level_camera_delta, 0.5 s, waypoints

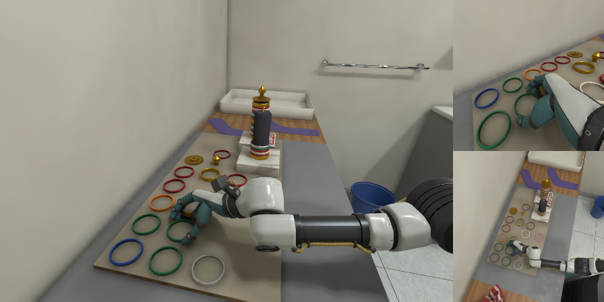R -101 410 406, -65 72 -25, -44 -9 89, 64, tips 16 7 124, 24 85 126, 7 86 126, -10 41 62, -22 39 56. Base. Camera 438, 1 45 89, 100 -2 0

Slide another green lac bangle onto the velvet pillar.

R516442536500500500484t500504500i500500500m500498500r500500501l500500500 B500500500
